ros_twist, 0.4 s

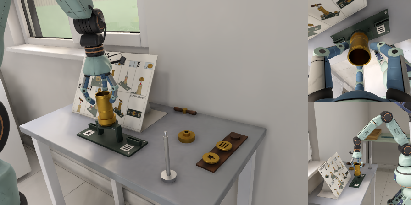R 438 113 167, 1 0 -100, -89 -46 0, 58, tips 0 -38 147, 32 18 146, -32 18 146. Base. Camera -165 -443 470, 79 47 -39, 48 -88 -8

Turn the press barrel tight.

twist: {linear: {x: 0.000, y: 0.000, z: 0.000}, angular: {x: -0.01, y: 0.00, z: 0.40}}
gripper: {position: 0.062}
thumb: {thumb_x: 0.000, thumb_y: 0.000, thumb_z: 0.000}
index: {index_x: 0.000, index_y: 0.000, index_z: 0.000}
middle: {middle_x: 0.000, middle_y: 0.000, middle_z: 0.000}
cmd_vel: {linear: {x: 0.000, y: 0.000}, angular: {z: 0.000}}
